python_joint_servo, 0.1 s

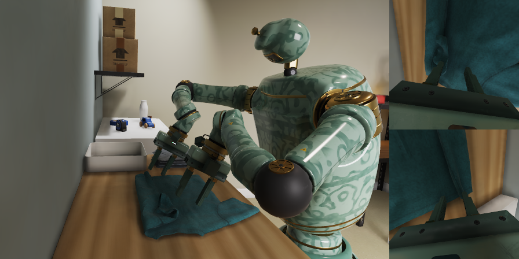R joints 115 43 -109 128 -150 89 -23, 524 -154 39, 46 1 -89, 89 0 46, 38. L joints 84 33 -76 135 98 -135 50, 472 107 47, 45 1 -89, -89 1 -45, 51. Torso joints 160. Base. Camera 643 792 337, -24 -96 -16, -97 24 5
right.servo_j([1.999, 0.743, -1.894, 2.242, -2.611, 1.558, -0.406])
right.gripper.move(0.038)
left.servo_j([1.468, 0.578, -1.332, 2.348, 1.712, -2.348, 0.869])
left.gripper.move(0.051)
torso.move(0.160)
base.move(0.000, 0.000, 0.000)

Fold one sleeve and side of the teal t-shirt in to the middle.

right.servo_j([2.034, 0.748, -1.853, 2.244, -2.430, 1.599, -0.484])
left.servo_j([1.562, 0.572, -1.340, 2.349, 1.926, -2.330, 0.926])
